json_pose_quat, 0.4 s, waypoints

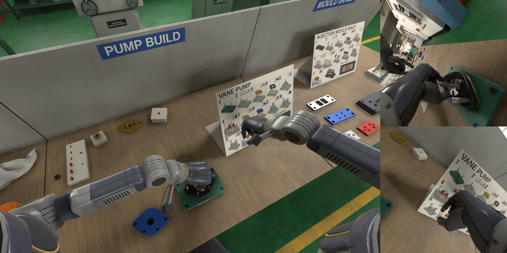R 462 -222 152, 0 0 -100, 92 39 0, 5, tips 15 32 124, 16 62 126, 6 43 74, -10 41 66, -21 39 60. L 334 -43 71, 31 -12 -94, 5 99 -11, 6, tips 15 -31 125, 15 -62 126, 6 -43 72, -10 -41 63, -21 -39 58. Base. Head 0 53. Camera 107 -1 706, 60 0 -80, 0 -100 0
{"right": {"position": [0.462, -0.222, 0.152], "rotation": [0.001, -0.554, -0.833, 0.000], "gripper": 0.005, "thumb": [0.015, 0.032, 0.124], "index": [0.016, 0.062, 0.126], "middle": [0.006, 0.043, 0.074], "ring": [-0.010, 0.041, 0.066], "little": [-0.021, 0.039, 0.060]}, "left": {"position": [0.334, -0.043, 0.071], "rotation": [0.161, 0.016, 0.985, -0.060], "gripper": 0.006, "thumb": [0.015, -0.031, 0.125], "index": [0.015, -0.062, 0.126], "middle": [0.006, -0.043, 0.072], "ring": [-0.010, -0.041, 0.063], "little": [-0.021, -0.039, 0.058]}, "base": [0.000, 0.000, 0.000], "head": [-0.001, 0.926]}

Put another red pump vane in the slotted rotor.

{"right": {"middle": [0.006, 0.044, 0.074], "little": [-0.020, 0.039, 0.059]}, "left": {"position": [0.334, -0.042, 0.075], "thumb": [0.015, -0.032, 0.125], "index": [0.015, -0.062, 0.125], "middle": [0.006, -0.043, 0.074], "ring": [-0.010, -0.040, 0.066], "little": [-0.021, -0.039, 0.059]}, "base": [0.000, 0.000, -0.001]}
